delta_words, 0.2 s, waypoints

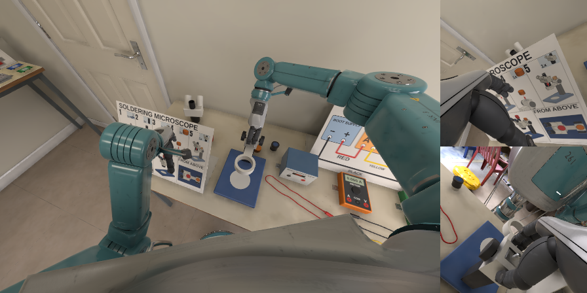R 127 444 360, -1 100 0, -33 -1 -94, 42, tips 16 18 125, 22 75 126, 5 75 126. L -154 403 254, 0 100 0, 16 0 -99, 96, tips 15 12 123, 21 -106 124, 4 -106 125. Base. Camera 645, 0 82 57, 100 0 0

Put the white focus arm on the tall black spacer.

R up 28 cw 1 open 18t499488499i499511499m500511499 L right 0 B499500500
